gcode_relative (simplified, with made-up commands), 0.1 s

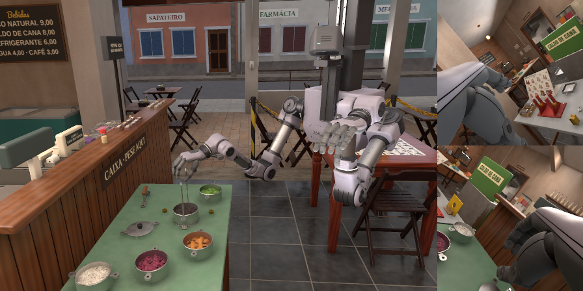R 649 -335 1056, 50 -10 -86, 85 -15 51, 27, tips 15 26 125, 22 68 125, 5 68 125, -13 68 122, -33 69 109. L 564 291 1298, 57 5 -82, -82 -2 -57, 96, tips 15 12 123, 26 -105 124, 5 -106 125, -16 -106 122, -40 -102 103. Base. Camera 1300 724 1601, -60 -74 -31, -77 64 -3

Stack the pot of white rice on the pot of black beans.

M100 (base) 22.9 -0.5 0.0
